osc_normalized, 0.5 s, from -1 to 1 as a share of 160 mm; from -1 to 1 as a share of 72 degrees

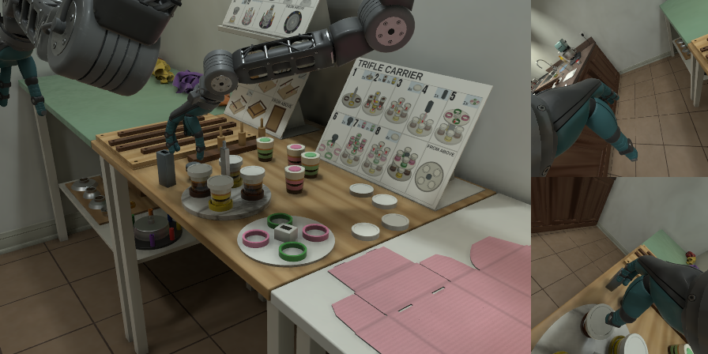R 496 -163 112, 0 0 -100, 99 -14 0, 68, tips 15 5 124, 24 88 125, 6 89 125, -10 40 65. L 632 148 282, 0 0 -100, -100 0 0, 96, tips 15 12 123, 21 -106 124, 4 -106 125, -13 -107 122. Base. Camera -246 750 551, 46 -79 -40, -87 -50 -1

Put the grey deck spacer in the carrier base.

[0.433, -0.084, 0.028, -0.003, -0.001, -0.056, -0.42, 0.000, 0.000, 0.000, 0.000, 0.000, 0.000, 0.000, 0.000, 0.000, 0.000, 0.000, 0.000, 0.000, 0.000, 0.000, 0.000, 0.000, 0.000, -1.00, 0.000, 0.000, 0.000, 0.000, 0.000, 0.000, 0.000, 0.000, 0.000, 0.000, 0.000, 0.000, 0.000, 0.000, 0.000]
